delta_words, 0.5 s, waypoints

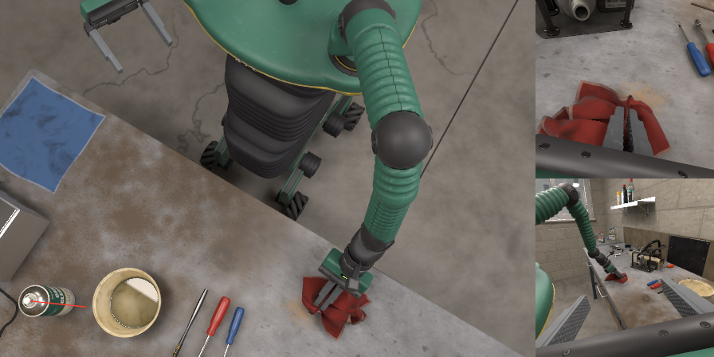R -262 1026 510, 57 21 -79, -77 -19 -60, 110. L 126 1321 9, -38 76 -53, -80 1 59, 7. Camera 2240, 0 97 23, 100 0 0

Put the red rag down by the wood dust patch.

R left 1 L left 29 down 2 away 16 tipaway 1 cw 3 open 1
